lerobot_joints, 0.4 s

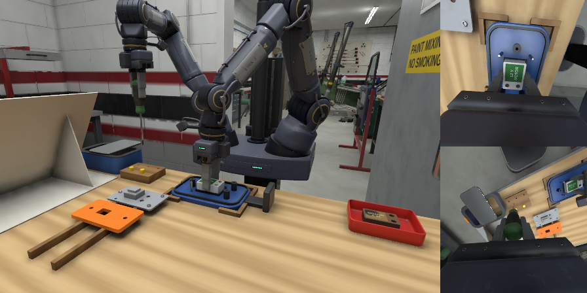R joints 71 10 86 99 -29 86 -142, 378 -269 1142, 1 0 -100, 33 94 0, 29. L joints -38 45 -12 102 -13 42 -51, 429 0 921, 4 -3 -100, -100 -1 -4, 43. Torso joints 539. Base. Camera 982 274 1198, -88 -39 -28, -41 91 1
{"right_j1.pos": 71.3, "right_j2.pos": 9.7, "right_j3.pos": 86.1, "right_j4.pos": 99.0, "right_j5.pos": -29.4, "right_j6.pos": 86.0, "right_j7.pos": -142.0, "right_grip.pos": 26, "left_j1.pos": -38.4, "left_j2.pos": 44.9, "left_j3.pos": -12.3, "left_j4.pos": 101.7, "left_j5.pos": -12.7, "left_j6.pos": 41.9, "left_j7.pos": -51.0, "left_grip.pos": 39, "t1.pos": 539.2, "forward.pos": 0.0, "left.pos": 0.0, "turn_left.pos": 0.0}

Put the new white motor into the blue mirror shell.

{"right_j1.pos": 71.3, "right_j2.pos": 9.7, "right_j3.pos": 86.1, "right_j4.pos": 98.9, "right_j5.pos": -29.4, "right_j6.pos": 86.0, "right_j7.pos": -142.0, "right_grip.pos": 0, "left_j1.pos": -38.3, "left_j2.pos": 44.5, "left_j3.pos": -12.4, "left_j4.pos": 102.7, "left_j5.pos": -12.9, "left_j6.pos": 41.2, "left_j7.pos": -51.1, "left_grip.pos": 30, "t1.pos": 539.0, "forward.pos": -0.1, "left.pos": 0.0, "turn_left.pos": 0.0}
